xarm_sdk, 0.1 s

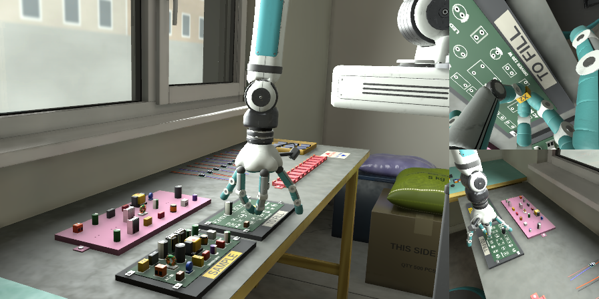R 334 207 30, 0 0 -100, -29 96 0, 7, tips 0 -11 146, 90 -29 145, 7 9 147, -7 10 146, -98 -32 141. Camera -272 999 348, 66 -73 -18, -74 -67 3
arm.set_servo_cartesian([334.5, 206.7, 30.1, 179.9, 0.0, -163.2])
arm.set_gripper_position(39)
arm.move_thumb(0.0, -11.2, 146.3)
arm.move_index(89.6, -29.1, 144.6)
arm.move_middle(6.6, 9.4, 146.6)
arm.move_ring(-7.0, 9.8, 146.4)
arm.move_little(-97.9, -32.1, 141.3)

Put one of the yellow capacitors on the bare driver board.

arm.set_servo_cartesian([335.0, 206.1, 23.9, 179.9, 0.0, -163.0])
arm.set_gripper_position(0)
arm.move_thumb(0.0, 1.6, 138.3)
arm.move_index(89.2, -29.1, 144.7)
arm.move_middle(0.4, -1.4, 139.6)
arm.move_ring(-0.6, 0.4, 140.1)
arm.move_little(-99.3, -32.7, 140.7)
